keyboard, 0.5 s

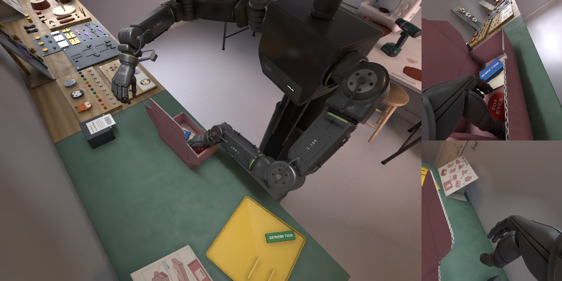R -275 548 554, -5 98 -17, -27 -17 -95, 31, tips 12 17 105, 18 61 105, 4 60 105, -10 61 102, -23 63 91. L -22 824 519, 0 100 0, 96 0 -30, 68, tips 13 -1 105, 18 -78 105, 3 -84 105, -11 -79 102, -23 -78 91. Base. Camera 1629, 3 83 56, 100 -4 0

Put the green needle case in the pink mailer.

L> d16 r72 s24 e4 j3 x1 thumb 0 6 0 index 0 -3 0 middle 0 1 0
